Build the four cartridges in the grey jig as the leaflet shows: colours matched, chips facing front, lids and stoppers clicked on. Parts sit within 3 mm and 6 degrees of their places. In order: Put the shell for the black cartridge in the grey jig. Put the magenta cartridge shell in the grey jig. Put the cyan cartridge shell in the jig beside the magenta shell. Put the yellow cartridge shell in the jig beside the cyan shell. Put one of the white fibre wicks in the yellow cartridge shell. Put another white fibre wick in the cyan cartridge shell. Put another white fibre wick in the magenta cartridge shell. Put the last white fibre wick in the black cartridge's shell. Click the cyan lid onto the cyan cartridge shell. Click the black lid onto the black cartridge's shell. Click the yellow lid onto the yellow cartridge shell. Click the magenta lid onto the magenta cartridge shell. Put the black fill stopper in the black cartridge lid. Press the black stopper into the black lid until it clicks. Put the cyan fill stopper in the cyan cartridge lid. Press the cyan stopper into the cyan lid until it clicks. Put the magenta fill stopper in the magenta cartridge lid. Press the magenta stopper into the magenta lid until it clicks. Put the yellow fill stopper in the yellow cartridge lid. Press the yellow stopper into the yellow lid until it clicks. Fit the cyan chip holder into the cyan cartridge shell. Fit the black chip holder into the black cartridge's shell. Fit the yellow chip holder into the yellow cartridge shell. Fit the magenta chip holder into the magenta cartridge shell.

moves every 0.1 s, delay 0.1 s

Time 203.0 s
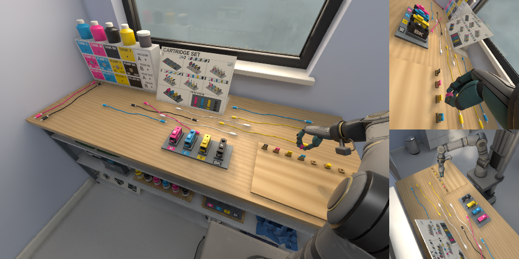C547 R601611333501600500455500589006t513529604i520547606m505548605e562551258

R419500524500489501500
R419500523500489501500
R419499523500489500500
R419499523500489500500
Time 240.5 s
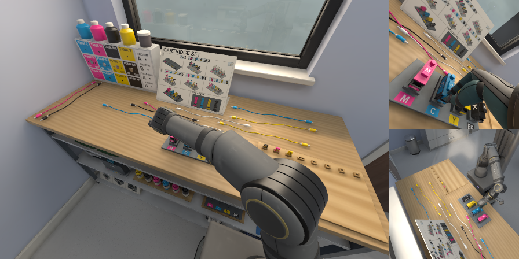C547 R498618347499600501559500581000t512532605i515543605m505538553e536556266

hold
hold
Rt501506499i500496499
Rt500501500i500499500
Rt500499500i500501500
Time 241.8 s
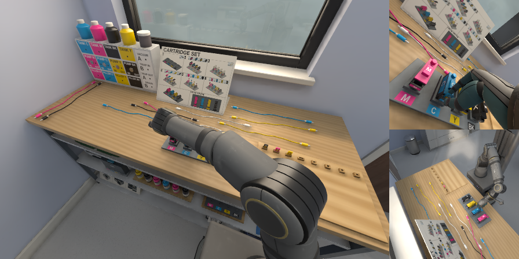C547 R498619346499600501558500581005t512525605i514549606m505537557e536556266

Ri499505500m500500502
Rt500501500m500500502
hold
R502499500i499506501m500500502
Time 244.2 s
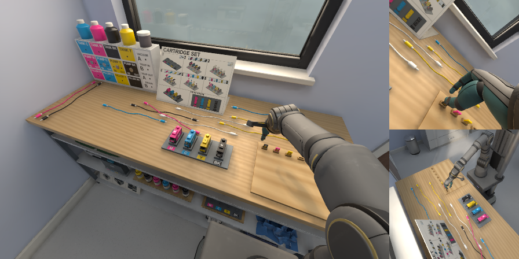C547 R577617348500600500545500589004t513527604i513551605m505537562e555548249

R509517500
hold
hold
hold
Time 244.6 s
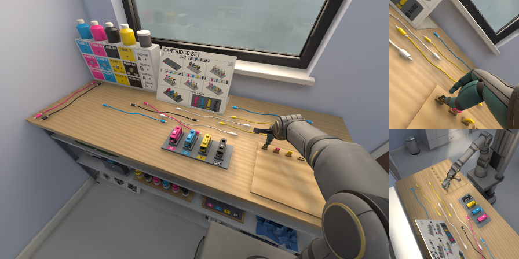C547 R582623348500600500545500589004t513527604i513551605m505537562e556549252

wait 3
R500500500
hold
hold
R500505500500499500500
R500510500500498500500
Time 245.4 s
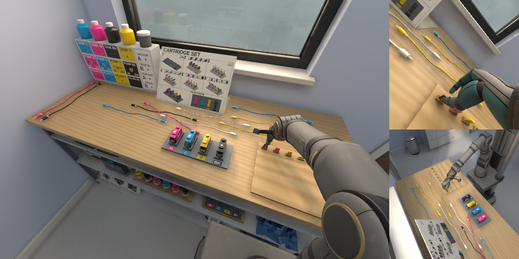C547 R582624348500600500545500589004t513527604i513551605m505537562e556549252

R500512500
R500511500
R501507500
hold
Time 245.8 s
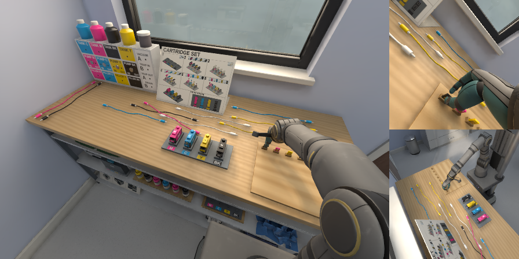C547 R582627348500600500543500590004t513527604i513551605m505537562e556549253

hold
hold
Rt500502500i500499500
Rt500505500i500497500
hold
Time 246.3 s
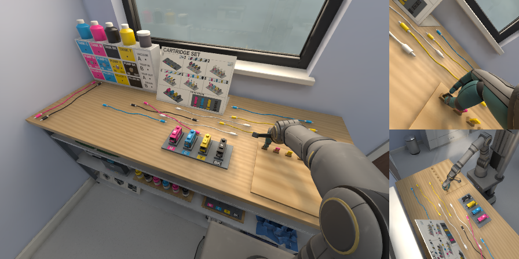C547 R582628348500600500543500590003t513528604i513551605m505537562e556549253

Rt500505500i500496500
Rt500505500i500496500
Rt500505500
Rt500501500i500499500
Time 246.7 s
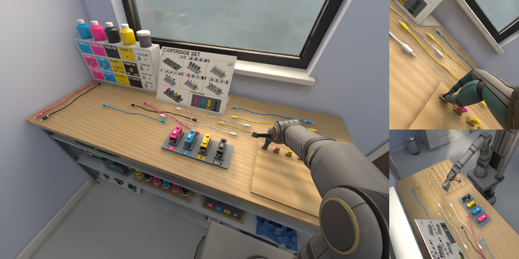C547 R582628348500600500543500590000t513533605i513547605m505537562e556549253

Rt500504498i501496498
Rt501507497i502492497m500500497
hold
Rt501508497
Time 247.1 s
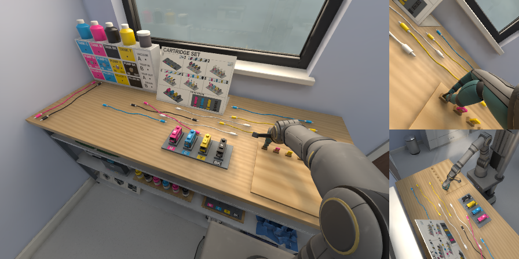C547 R582628348500600500543500590000t513534604i514547605m505537560e556549253

Rm500500497
R500498500
R500491500i500492497m500500497
R499480500
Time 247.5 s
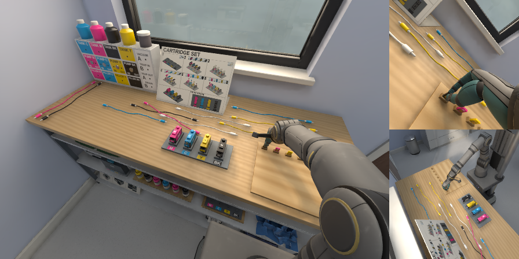C547 R582628348500600500543500590000t513535604i515547605m505537557e556549253

R495464499
R487452496m500500498
R468452491501499500500
R449459486502499500500
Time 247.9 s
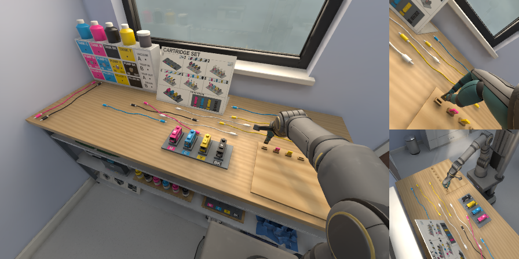C547 R580616347500600500543500590000t513534604i514546605m505537555e555548249

R434472482503499499500m500500498
R426484479
R422493478502499499500
R422499478502499499500
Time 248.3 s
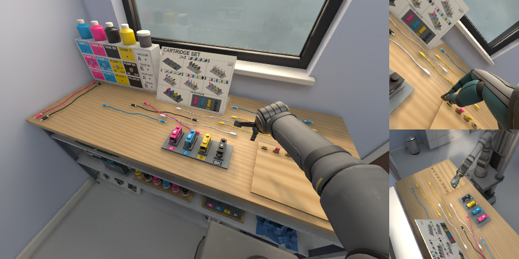C547 R559608342501600503542497590000t513534604i514546605m505537553e553547239

R426504479502499499500
R434507481502499499500
R451512486
R469515491
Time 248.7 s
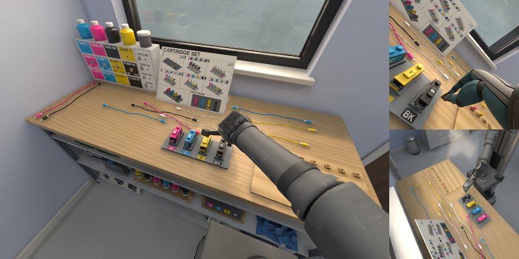C547 R536609335503600506541494591000t513534604i514546605m505537553e552547235

R484513495
R494508498500500501500
hold
hold
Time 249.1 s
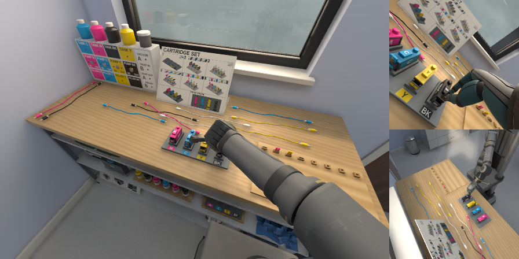C547 R530613334503600506541493591000t513534604i514546605m505537553e551547236

hold
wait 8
Rt502507498
hold
hold
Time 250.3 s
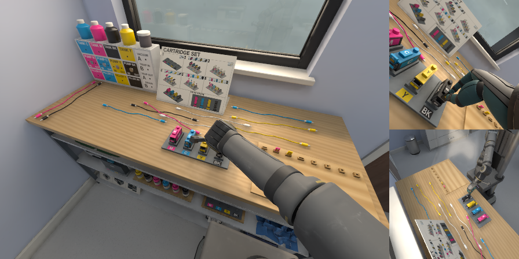C547 R530613334502600506541493591000t513534604i514546605m505537553e551547236

hold
hold
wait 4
R501501500500499500500
R501503500499497500500
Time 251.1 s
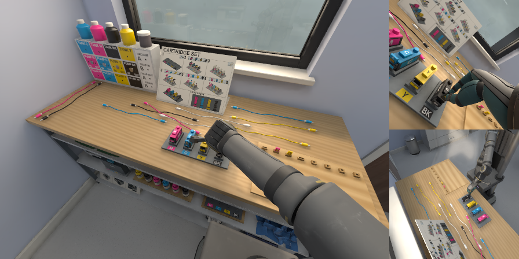C547 R530613334502600506541493591000t514534604i514546605m505537553e551547236

R501505500
R501507500499497500500
R501507500
R501508500
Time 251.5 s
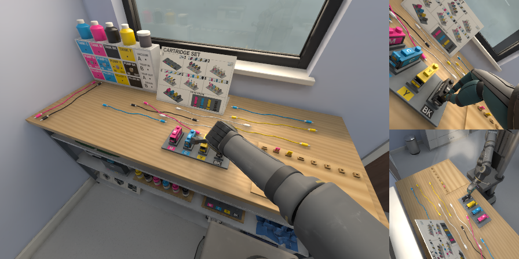C547 R530614333502600505539494592000t514534604i514546605m505537553e551547236

R501507501
R501507501
R501507501
R501508500
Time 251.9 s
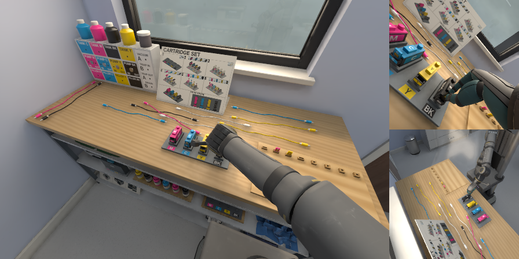C547 R530616334502600505538494592000t514534604i514546605m505537553e551547237

R501508500
hold
hold
hold
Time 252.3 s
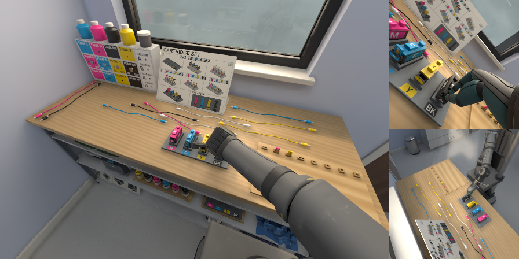C547 R530619333502600505538494592000t514534604i514546605m505537553e551547238

hold
Rt501505498i501495498
Rt500502500i500498500
Rt500499500i500501500
Rt500499500i500501500
R501500501t500498500i500502500
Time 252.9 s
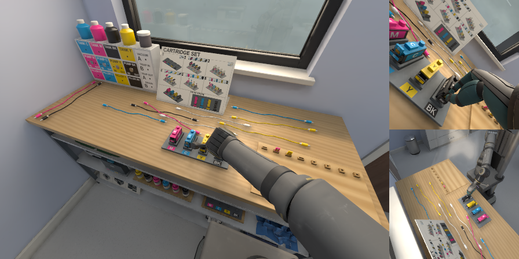C547 R530619333502600505538494592000t513533605i513547605m505537553e551547238

Rt500497500i499503500
hold
R501500500t500497500m500500501
Ri500502500
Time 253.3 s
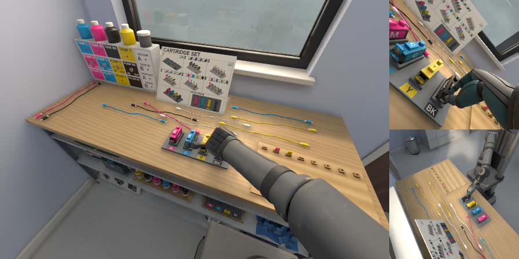C547 R530619334502600505538494592000t513530605i513549605m505537553e551547238

hold
Ri500502500
hold
R501499501i499503500
R501496500
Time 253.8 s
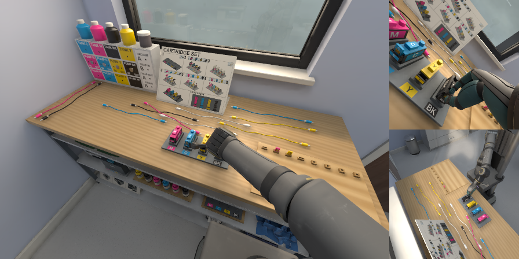C547 R530619333502600505538494592002t513529605i513550605m506537554e551547238

R501492500
R503485500
R509480501
R527480502499501500500t500499500i500499501m500500502
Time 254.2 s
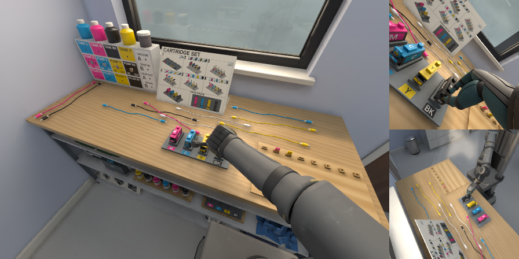C547 R531616333502600505538494592003t513529605i513552605m506537554e551547237

R547483504m500498504
R566488505499502500500m500499506
R577493506498502501500m500500504
R582496506498502501500m500501503
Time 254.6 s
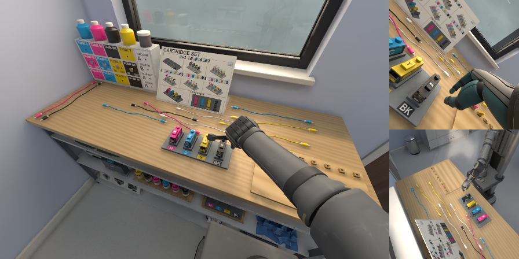C547 R545611335502600504539495592003t513528605i513551606m506536558e552548233

R584498506498503501500m500500502
R585500506m500500502
R585502505499503500500
R585507505499503500500m500500502
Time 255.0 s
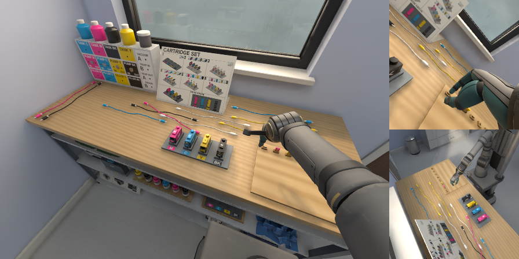C547 R571611337501600502542498591003t513528605i513551606m506536561e554547234

R583512505499503500500
R576520505499502500500
R564527504499502500500
R544530503
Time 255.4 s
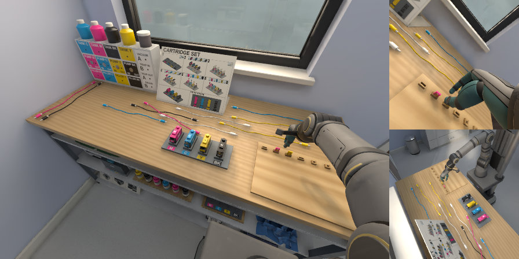C547 R596615338499600500544500590003t513528605i513551606m506536563e556547243

R525528501
R511519500
hold
hold
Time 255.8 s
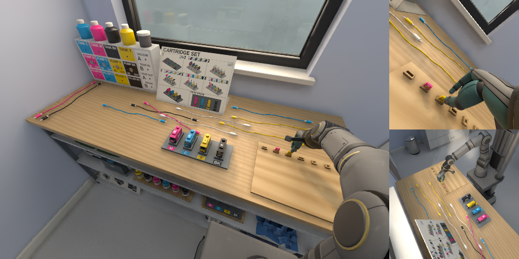C547 R605623338500600500545500589003t513528605i513551606m506536563e558549251

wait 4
R500500501
hold
R499500501
hold
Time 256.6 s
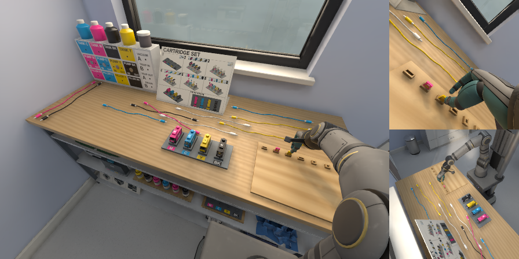C547 R605624339500600500545500589003t513528605i513551606m506536563e558549251

R500500500
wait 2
R501505500t500497500i500502500
R501509500500501500500i500503500
R501511500
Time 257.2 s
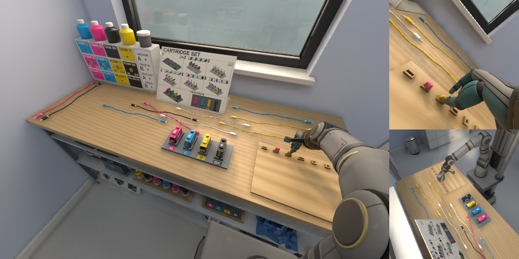C547 R604624339500600500545500589004t513527605i513551606m506536563e558549251

R500510500
R500507500
hold
hold
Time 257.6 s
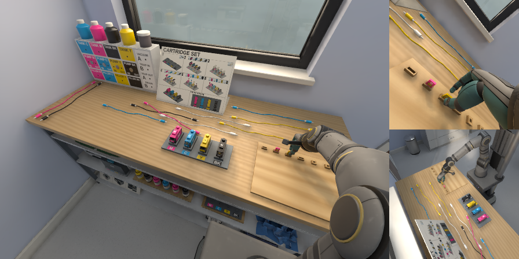C547 R604627339500600500546500589007t513525605i513554606m506536563e558549252

hold
R501500500
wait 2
Rt500504500i500496500
Rt500506500i500494500
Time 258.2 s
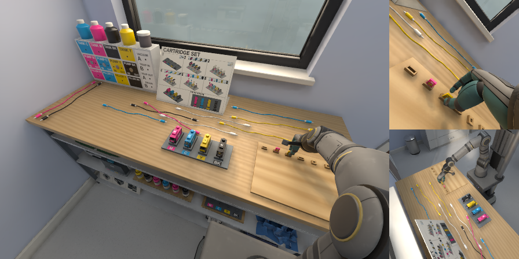C547 R605628339500600500546500589007t513525605i513554606m506536563e558549253

Rt500506500i501494500
Rt500506500i501493500
Rt500506500i501493500
Rt500506500
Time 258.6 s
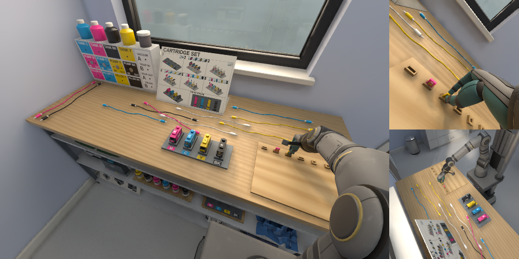C547 R605628339500600500546500589000t513531605i514547606m506536563e558549253

Rt500503499
Rt501507497i501493498m500500498
Rt501510496i501491497m500500497
Rt501510496
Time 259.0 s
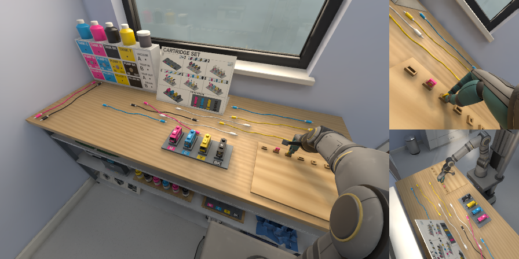C547 R605628339500600500546500589000t513532605i514544606m506536562e558549253

R500498500t501512496i502490496m500500497
R500491500t501511497m500500497
R499481500
R495466500
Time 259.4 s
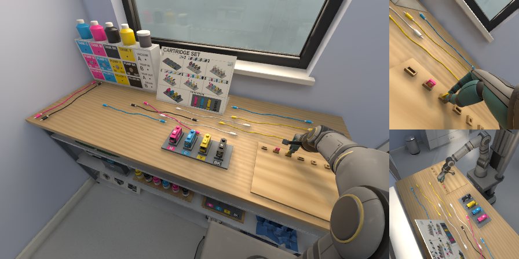C547 R604626338500600500546500589000t513533605i514544606m506536558e558549252

R486455500m500500497
R468455500501500500500
R449461501501499500500
R433472501501499499500m500500498
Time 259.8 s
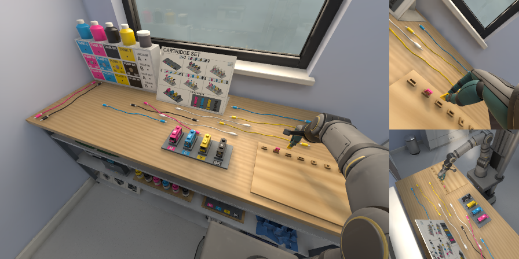C547 R598614339500600501546499589000t513533605i515545606m506536555e557548246

R425481501501499499500
R422489501502499499500
R421494501m500501499
R420497501502499500500
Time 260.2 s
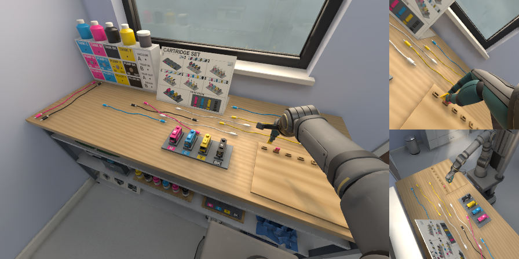C547 R575608339501600502544497590000t513533605i515545606m506537554e555547238

R420499501502499500500
R420500501
R420501500502499500500
R420501501502498500500
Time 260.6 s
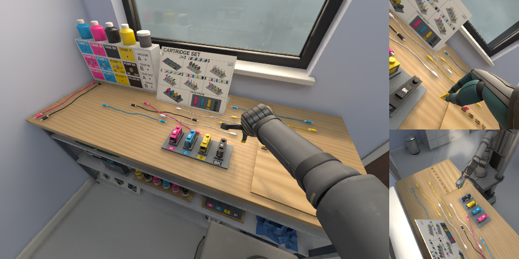C547 R550607340502600504544496590000t513533605i515545606m506537553e553547236

R421502500
R425505501501499500500
R433508500501499500500
R451512500t502510496
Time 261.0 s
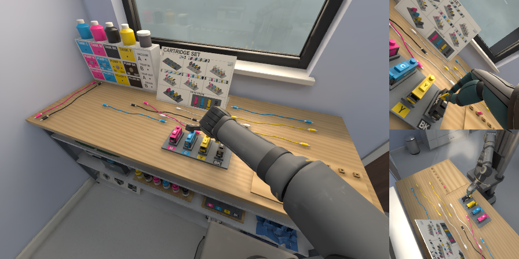C547 R525608340503600506542494590000t513533605i515545606m506537553e550547242

R469514500
R485512500
hold
hold
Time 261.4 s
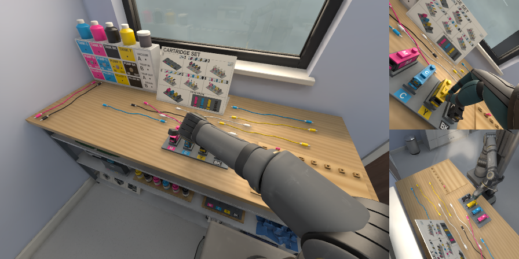C547 R514612340503600506542493591000t513533605i515545606m506537553e548548249

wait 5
R502499500
hold
hold
Rt503511497i501490497
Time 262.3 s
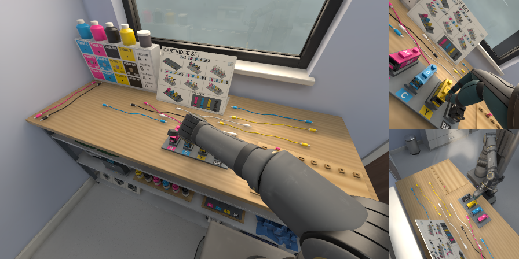C547 R514613340502600506542493591000t513533605i515545606m506537553e548548249

hold
hold
hold
Rt500509497i500492497
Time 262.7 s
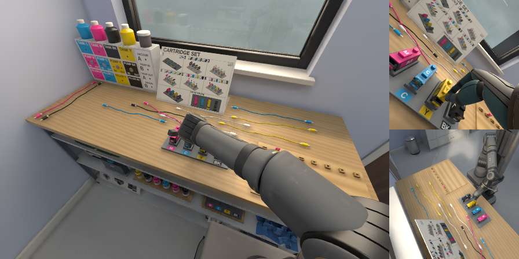C547 R514613340502600506542493591000t514533605i515545606m506537553e548548249

Rt499509497
hold
hold
Ri501494498
